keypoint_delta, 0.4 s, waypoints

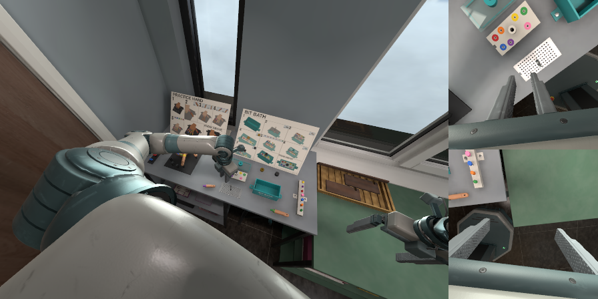R 487 571 59, 1 100 1, 82 0 -58, 128. L 1 703 362, 0 100 1, 63 0 -78, 30. Base. Head 35 52. Camera 815, 0 79 61, 100 0 0

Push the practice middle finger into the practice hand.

R501500501497499498497500498 L619500441478500489521500509 B500500500
